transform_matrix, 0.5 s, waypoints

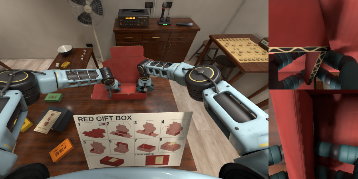R 572 -74 7, 0 -6 -100, 1 100 -6, 2, tips 19 -13 107, 19 5 104, -19 6 104, -19 -13 107. L 575 140 23, 34 -1 -94, 0 100 -1, 0, tips 18 -2 126, 19 -15 128, -19 -5 122, -19 9 122. Base. Head 0 53. Camera 129 0 605, 60 0 -80, 0 -100 0
right matrix: -1.000 0.013 -0.001 0.572 0.013 0.998 -0.064 -0.074 0.000 -0.064 -0.998 0.007; gripper: 0.002; thumb: 0.019 -0.013 0.107; index: 0.019 0.005 0.104; middle: -0.019 0.006 0.104; ring: -0.019 -0.013 0.107
left matrix: -0.939 0.002 0.343 0.575 -0.001 1.000 -0.010 0.140 -0.343 -0.010 -0.939 0.023; gripper: 0.000; thumb: 0.018 -0.002 0.126; index: 0.019 -0.015 0.128; middle: -0.019 -0.005 0.122; ring: -0.019 0.009 0.122
base: 0.000 0.000 0.000
head: -0.001 0.921

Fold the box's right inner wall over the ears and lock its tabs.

right matrix: -1.000 0.012 -0.003 0.571 0.012 0.998 -0.060 -0.074 0.002 -0.060 -0.998 -0.012; gripper: 0.000; thumb: 0.019 -0.010 0.105; index: 0.019 0.002 0.101; middle: -0.019 0.003 0.102; ring: -0.019 -0.007 0.104
left matrix: -0.939 0.000 0.345 0.575 -0.003 1.000 -0.009 0.140 -0.345 -0.009 -0.939 0.022; thumb: 0.019 -0.016 0.117; index: 0.019 0.002 0.121; middle: -0.019 0.004 0.118; ring: -0.019 -0.002 0.116
head: -0.002 0.921
